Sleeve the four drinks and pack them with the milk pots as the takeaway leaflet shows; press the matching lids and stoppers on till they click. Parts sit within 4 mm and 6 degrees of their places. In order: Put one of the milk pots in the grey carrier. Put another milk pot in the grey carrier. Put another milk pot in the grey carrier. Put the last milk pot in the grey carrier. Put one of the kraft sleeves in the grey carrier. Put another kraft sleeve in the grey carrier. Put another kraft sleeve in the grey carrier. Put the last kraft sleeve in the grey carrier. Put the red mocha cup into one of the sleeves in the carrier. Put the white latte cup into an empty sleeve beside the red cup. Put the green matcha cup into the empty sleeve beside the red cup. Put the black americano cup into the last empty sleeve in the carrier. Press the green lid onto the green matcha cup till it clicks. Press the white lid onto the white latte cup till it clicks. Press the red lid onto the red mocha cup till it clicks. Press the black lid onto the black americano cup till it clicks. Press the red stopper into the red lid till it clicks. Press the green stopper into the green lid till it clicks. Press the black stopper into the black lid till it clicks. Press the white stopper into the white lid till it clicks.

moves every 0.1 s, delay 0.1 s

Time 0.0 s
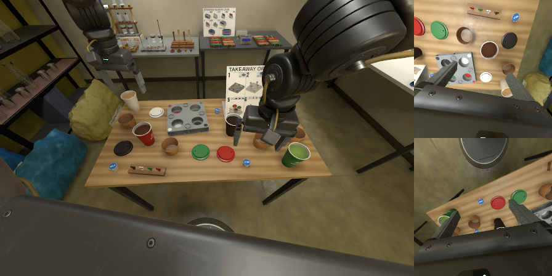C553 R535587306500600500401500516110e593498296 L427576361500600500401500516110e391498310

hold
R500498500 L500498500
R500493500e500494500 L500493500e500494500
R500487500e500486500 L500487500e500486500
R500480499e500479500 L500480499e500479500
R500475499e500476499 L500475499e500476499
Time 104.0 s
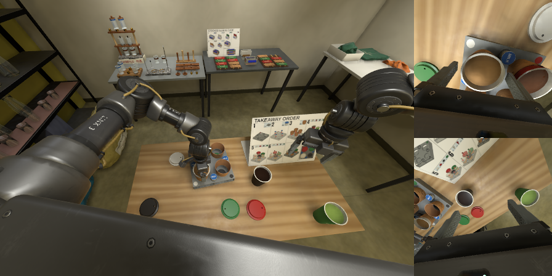C553 R595621315500600500593500463106e638530278 L491671325500600500480500598108e443568339

R508505492 L500487500
R517511483 L498474500
R526522473 L489462502
R532531467 L478456506
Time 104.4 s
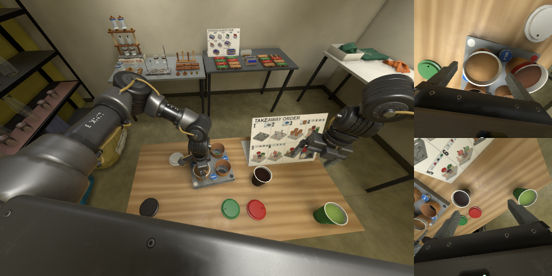C553 R600624311500600500593500463106e641532275 L491664325500600500480500598108e442564339

R534536465 L465459510e461463502
R534537465 L456464512e451465499
R533536465 L450468514e448470494
R533536465 L449469514e446473490
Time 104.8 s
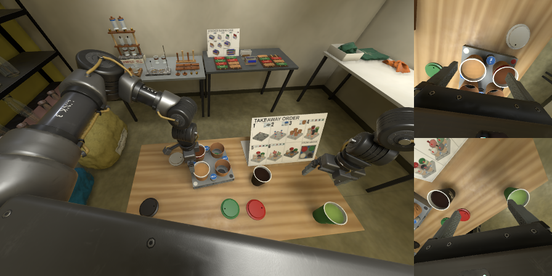C553 R613639298500600500593500463106e650542261 L477649329500600500480500598108e427551340

R534537465 L449470514e446473486
R535536465 L451468514
R536537464 L451468514
R534535467 L451469513
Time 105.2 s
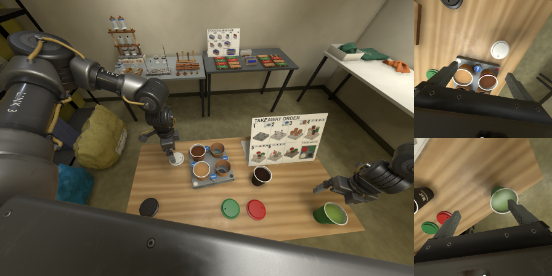C553 R628655282500600500593500463106e656553239 L455634336500600500480500598108e400537333

R527528473e503515466 L450469514
R519520481 L452470514
R510510490 L461476511
L472483508
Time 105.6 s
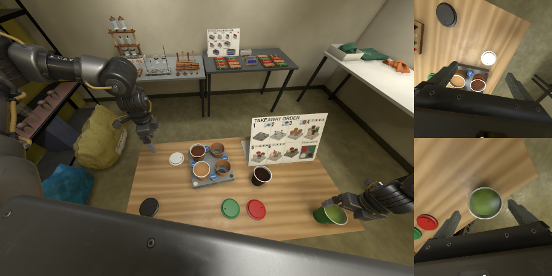C553 R636663274500600500593500463106e657557230 L438624341500600500480500598108e386532325

L485491505e490493491
R500500500 Le498495497
hold
hold
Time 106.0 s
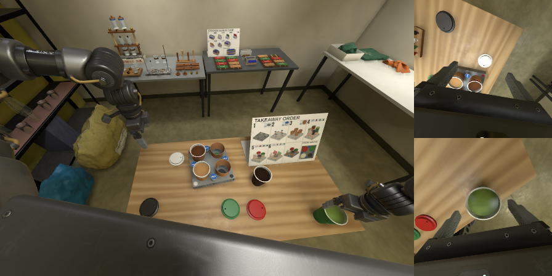C553 R637663273500600500593500463106e658557229 L433620342500600500480500598108e381529320

hold
R499511500500499500500
R499521500
R500523500
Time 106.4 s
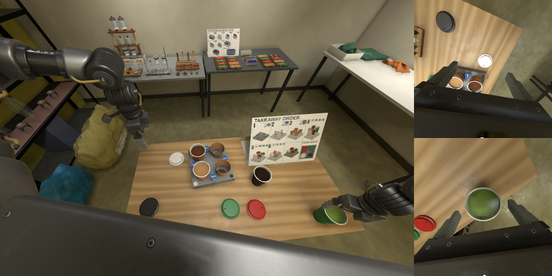C553 R637666273500600500593500464106e658557230 L433620342500600500480500598108e381529321

R501515501
R500508500e499506501
hold
hold
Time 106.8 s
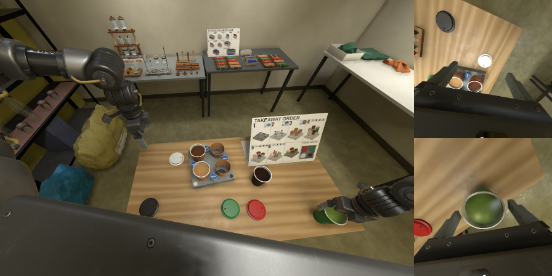C553 R636672273500600500593500464106e657560233 L433621342500600500480500598108e381529320

R500499500
hold
R500500500500500500475
R500500500
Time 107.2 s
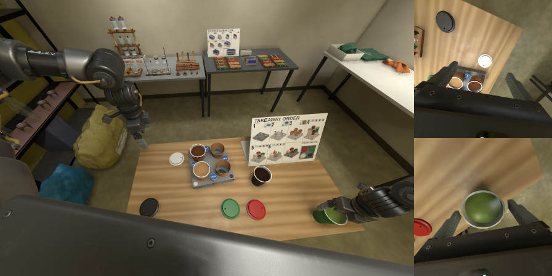C553 R637672273500600500593500464104e657561232 L433621342500600500480500598108e381529321

hold
hold
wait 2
R495496503500500500490
R486490509
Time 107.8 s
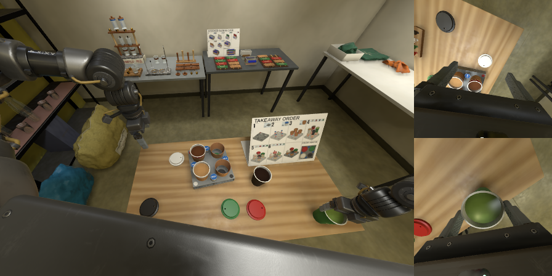C553 R637672273500600500593500464088e657561233 L433621342500600500480500598108e381529321

R474481518
R463473525
R457468530500499500500
R456468531
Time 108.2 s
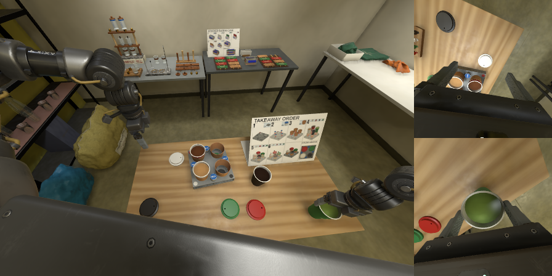C553 R628666279500600500593500464088e656560239 L433621342500600500480500598108e380529321

R456468530e487490548
R456469530e485486550
R456469529500499500500e481484551
R456469530e477485551
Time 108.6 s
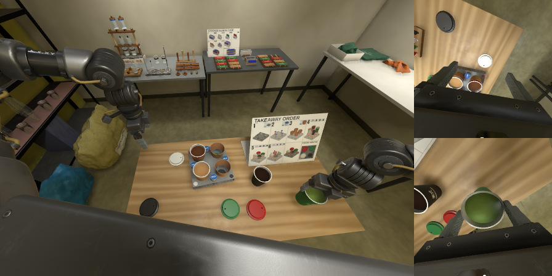C553 R611653291500600500594500465088e652556257 L433621342500600500480500598108e381529320

R455470531e473481551 Le500498500
R454474531500499501500e467474551
R453481532e463476550
R451490533500499500500
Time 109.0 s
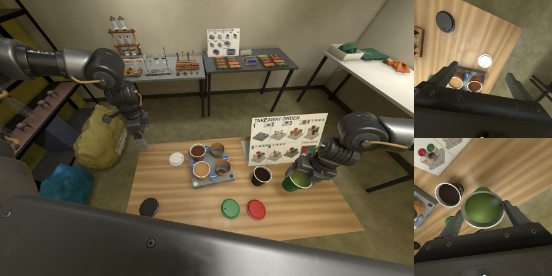C553 R591641305500600500594500466088e638546282 L433621342500600500480500598108e381529321

R449497533
R448499535500499500500
R449499535
R450499535
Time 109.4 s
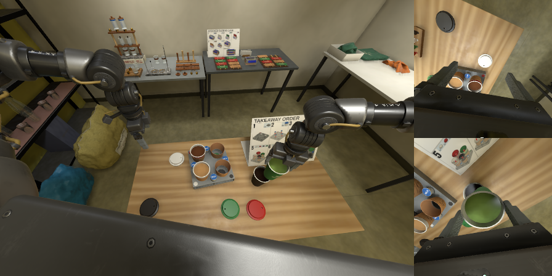C553 R574640317500600499594499467088e624546297 L433621342500600500480500598108e381529321

R450499533501499500500e451499530
R450498534e449500527
R450499534501499500500e447501524
R448501535500499501500e446503521
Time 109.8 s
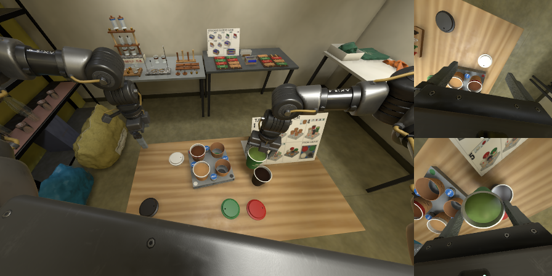C553 R551639333501600500595499468088e599546312 L433620342500600500480500598108e381528320

R450504534e444505518
R450504534501499500500e441505514
R450502534501499500500
R450505533
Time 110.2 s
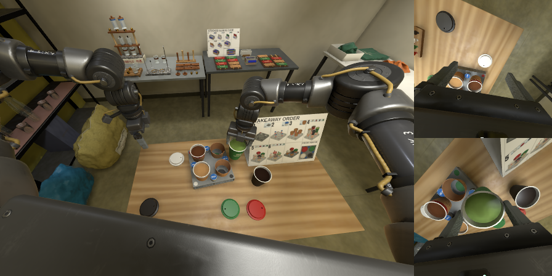C553 R534641345500600499595500469088e582548317 L433621342500600500480500598108e381529320

R454500531
R465503523501499500500
R479502514
R492500507
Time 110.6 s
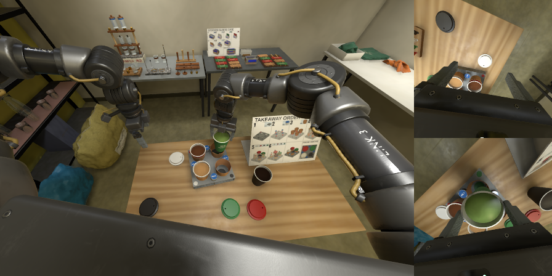C553 R516641357500600499595500470088e559550319 L433619342500600500480500598108e381528320

hold
hold
hold
R501512500500501500500
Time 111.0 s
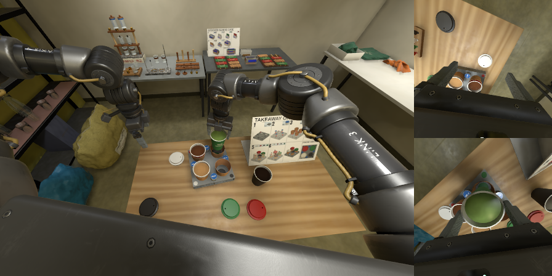C553 R514642359500600500595500470088e555550319 L433619342500600500480500598108e381528320

R501526501
R501539500
R500542500
R501545499
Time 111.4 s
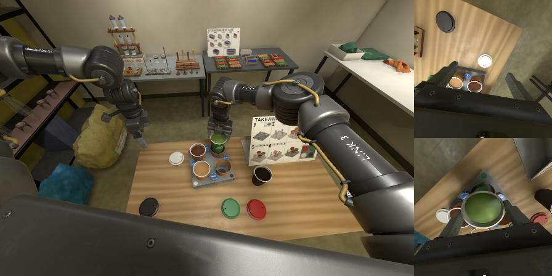C553 R514650359500600500595500469088e554557319 L433619342500600500480500598108e381528320

R500542499
R500532499
R499519499
R500507500
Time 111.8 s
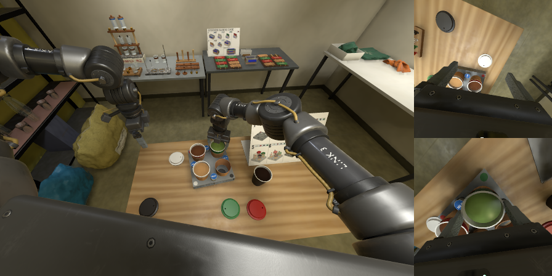C553 R514668359500600500595500469088e548570316 L433619342500600500480500598108e381528320

hold
hold
hold
R500501500500500500519
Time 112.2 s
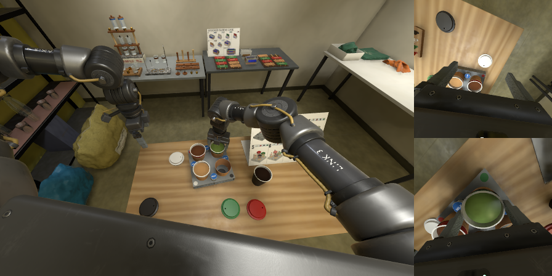C553 R514669359500600500595500469088e548570316 L433619342500600500480500598108e381528320

hold
hold
hold
hold
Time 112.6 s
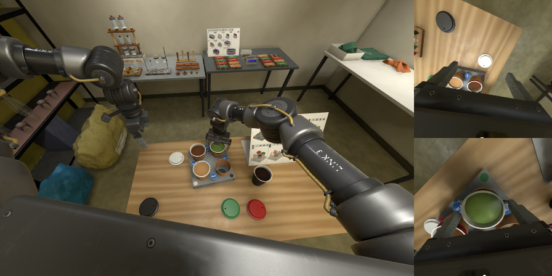C553 R514670359500600500595500469107e548571316 L433619342500600500480500598108e381528320

hold
R501493500
R501481500
R505468497
R513459490
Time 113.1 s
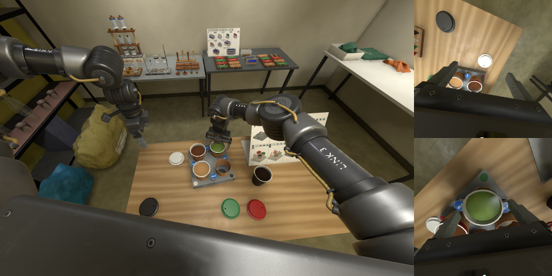C553 R514665359500600500595500469107e549568317 L433619342500600500480500598108e381528320

R526465481
R538483473
R547501467e561494498
R549508465e559499494
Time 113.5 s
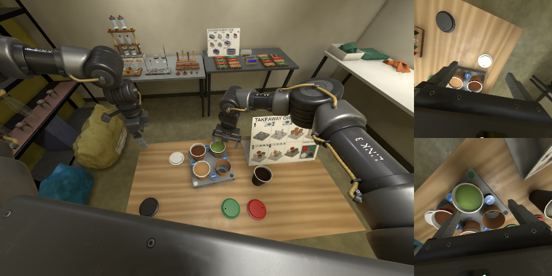C553 R525654351500600501595500469107e567558319 L433619342500600500480500598108e381528320

R549508465e556500491
R547509464e554501487
R547508465e551502485
R547509465
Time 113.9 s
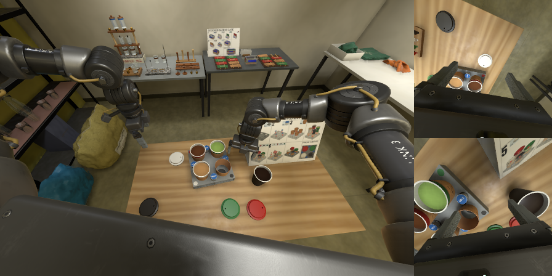C553 R546658336500600501595500469107e595558314 L433620342500600500480500598108e381528320

R548509466
R548508465
R542508469
R532505476
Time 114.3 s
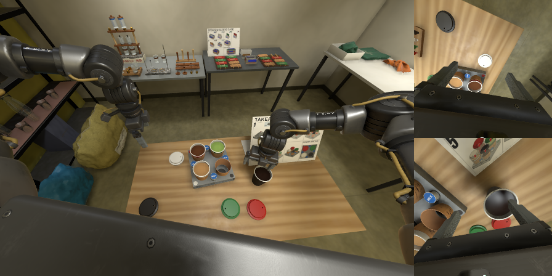C553 R563661323500600500595500469107e609559307 L433619342500600500480500598108e381528320

R519503486
R508501494
hold
hold
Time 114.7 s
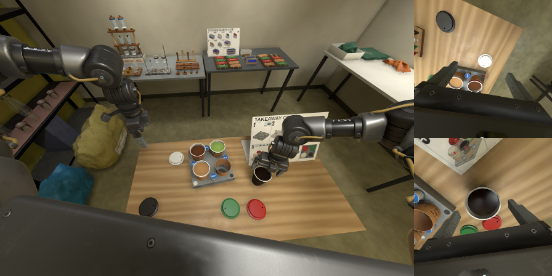C553 R570662318500600500595500469107e618560301 L433619342500600500480500598108e381528320

hold
R500511500
R500522500
R500524499
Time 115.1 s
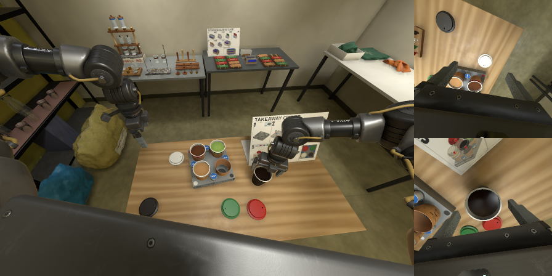C553 R570664318500600500595500469107e618561301 L433619342500600500480500598108e381528320

R500515500e496508501
R500507500
hold
hold
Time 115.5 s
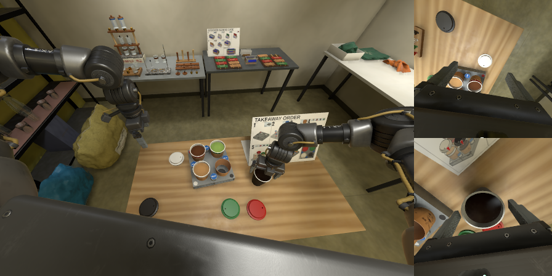C553 R570671318500600500595500469107e617566301 L433620342500600500480500598108e381528320

hold
hold
R500500500500500500474
hold
hold
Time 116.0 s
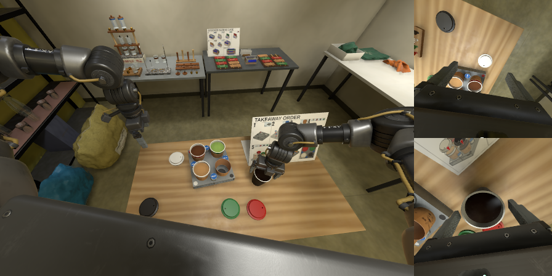C553 R570671318500600500595500469107e617566301 L433619342500600500480500598108e381528320

hold
hold
hold
R496494501500502500500
R489485503500506500490
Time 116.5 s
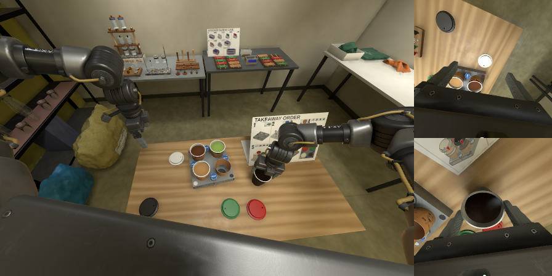C553 R569670318500600500595500468089e616566302 L433619342500600500480500598108e381528320

R479472506500512500500
R470461507500516500500
R465454508500519500500
R463452509500520500500
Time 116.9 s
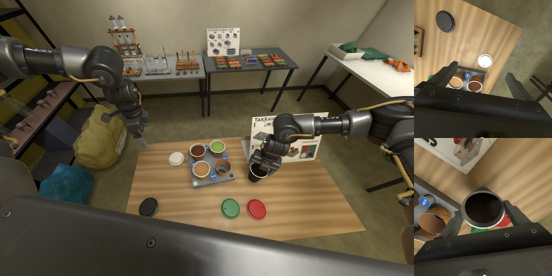C553 R561659320500600500588500453089e612561305 L433619342500600500480500598108e381528320

R464457508500521500500e471472516 Le500501500
R464464508500521500500e468474515 Le500501500
R464475508500521500500e465476514
R464487509500520500500e463483513
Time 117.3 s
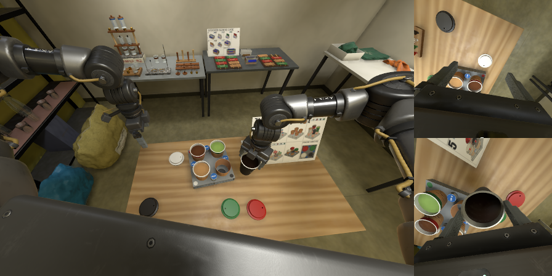C553 R545642324500600500569500427089e598548312 L433619342500600500480500598108e381528320

R464496509500520500500
R464499508500520500500
R465499508501520500500
R464499508501520500500e465497508
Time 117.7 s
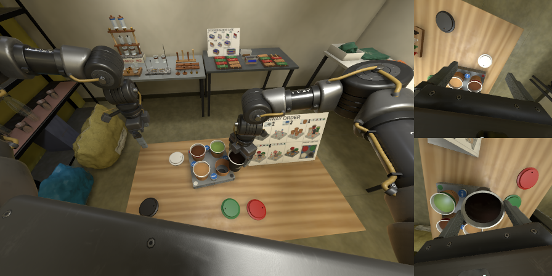C553 R532642327500600499549499413089e588547316 L433619342500600500480500598108e381528320

R468499507500518500500e467493506
R475499505500514500500e475494504
R485499503500509500500e486498502
hold
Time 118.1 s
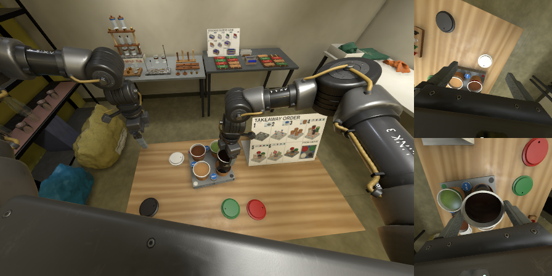C553 R521643330500600500528500404089e575547318 L433620342500600500480500598108e381529320

hold
R501499500
hold
R499501500
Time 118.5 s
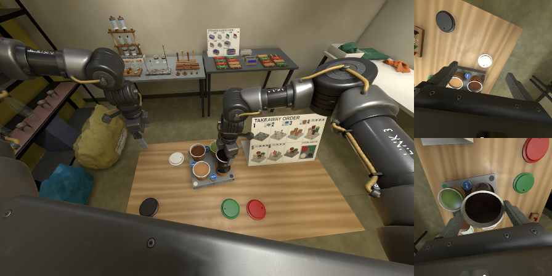C553 R520643331500600500527500404089e573547319 L433620342500600500480500598108e381529320

R500512500
R501525500501501500500
R502537499
R501542500
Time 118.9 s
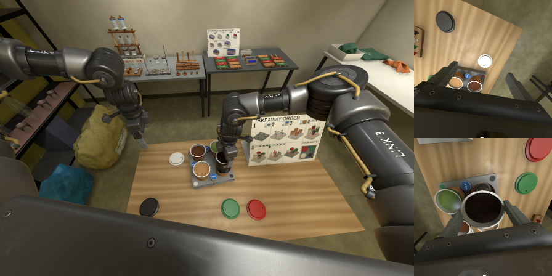C553 R520650331500600500526500403089e573551319 L433620342500600500480500598108e381529320

R500544499
R500542499
R500532499
R500519500
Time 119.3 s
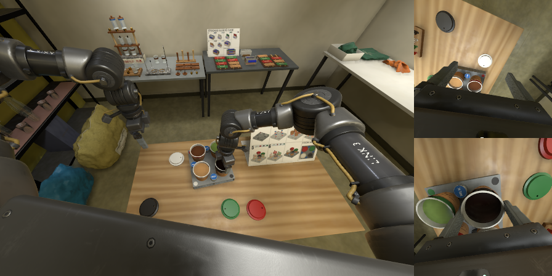C553 R520667331500600500526500403089e571564318 L433620342500600500480500598108e381529320

R500507500
hold
hold
hold
R500500500500500500521
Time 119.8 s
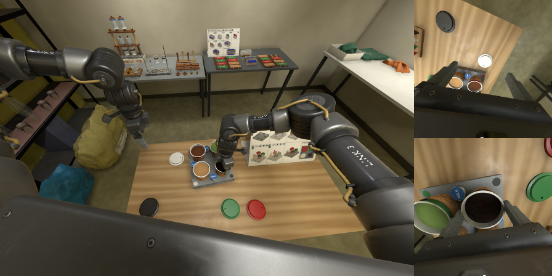C553 R520670331500600500526500403089e570568318 L433620342500600500480500598108e381529320

hold
hold
hold
R500494499e500493501
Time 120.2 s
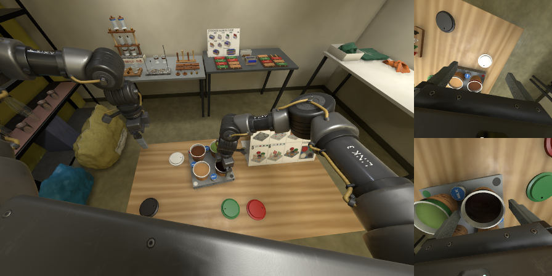C553 R520670331500600500526500403110e570568318 L433620342500600500480500598108e381529321

R500482500e502484502
R501469495500498500500e506475503
R503461486499494500500e509470503
R505467473499489500500
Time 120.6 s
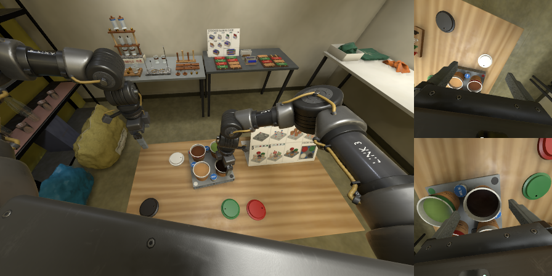C553 R520662329500600500528500404110e571563318 L433621342500600500480500598108e381529320

R506484463500484500500
R508503456500482500500
R508513454499481500500
R508517454499480500500
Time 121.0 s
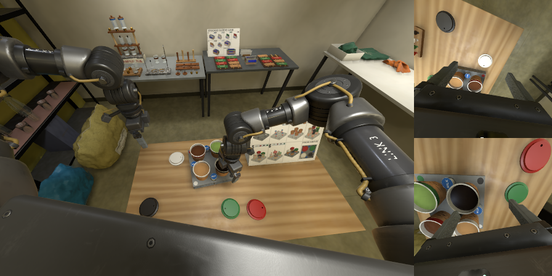C553 R523657315500600501547501412110e575556319 L433620342500600500480500598108e381529320

R508518455500480500500
R508525457500482500500
R507534461500484500500e493532495
R506543465499485500500e491539492
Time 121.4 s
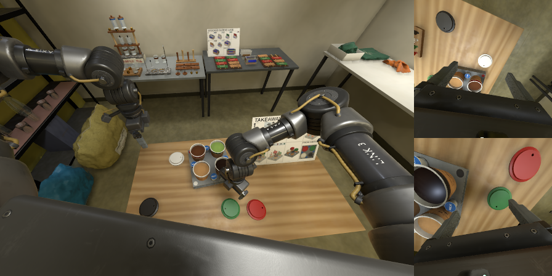C553 R526665298500600500568501427110e575564318 L433620342500600500480500598108e381529320

R506546468500486500500
R505542472500488500500
R504532478500491500500e505540486
R503519486500494500500e507529488
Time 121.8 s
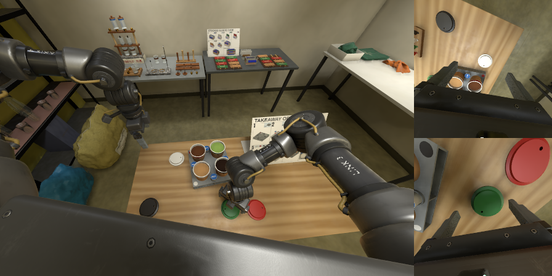C553 R528684285500600500581500442110e573584313 L433620342500600500480500598108e381529320

R502509493e506517492
hold
hold
hold
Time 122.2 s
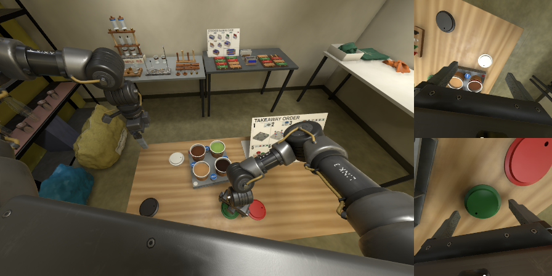C553 R528687283500600500583500444110e575588311 L433620342500600500480500598108e381529321

hold
R500512500
R500522500e505520490
R500524499e507525487
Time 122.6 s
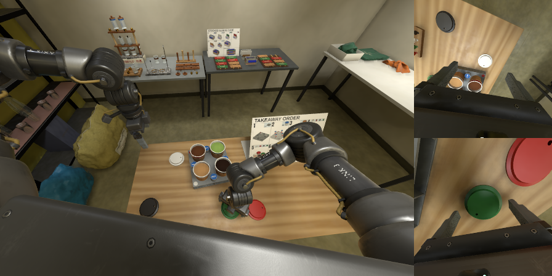C553 R528689283500600500583500443110e575589311 L433620342500600500480500598108e381529321

R500516500e507519489
R500508500500500500500e504510494
Re502504497
hold
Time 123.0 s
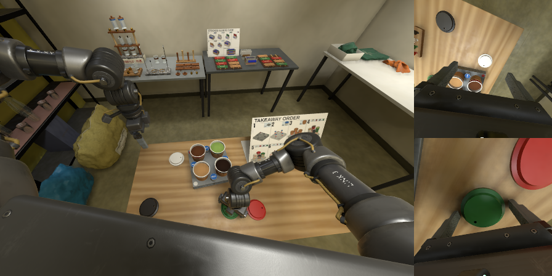C553 R528695283500600500582500443110e578597307 L433620342500600500480500598108e381529320

hold
hold
R500500500500500500471
hold
hold
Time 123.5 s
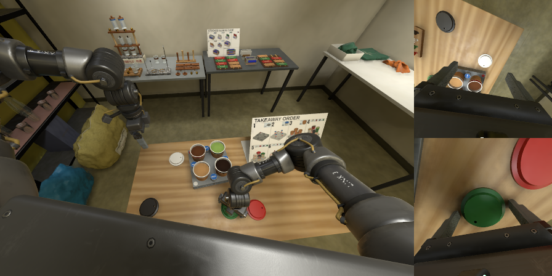C553 R528695283500600500582500443104e578597307 L433621342500600500480500598108e381529320

hold
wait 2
R500494503500498500500
R498483509500494500500
R496469517500490500500
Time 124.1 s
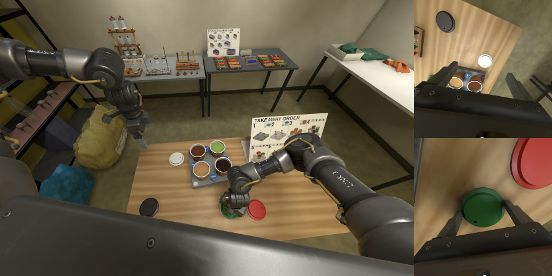C553 R528695284500600500583500444094e578597307 L433621342500600500480500598108e381529321

R495458523500485500500
R495450527500483500500
R495447529500481500500
R494451532500480499500e497449515
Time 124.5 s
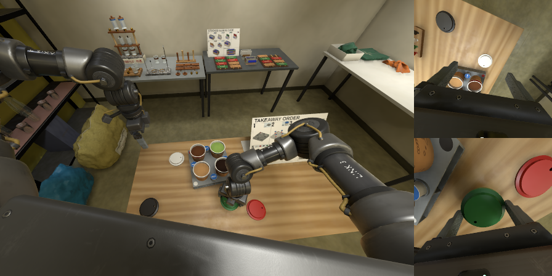C553 R526679292500600500592500460094e577583313 L433621342500600500480500598108e381529320

R493459538500476499500e496454511
R491471545499472500500e496463507
R490486553499467500500
R489496558500464500500
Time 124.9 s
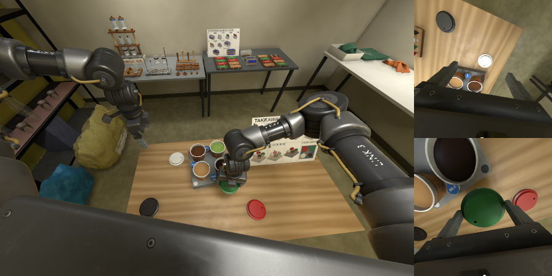C553 R524663307500600500600500491094e576565318 L433620342500600500480500598108e381529321

R489500559501463500500
R489500560501462501500
R490500559501462501500
R490500559500462500500
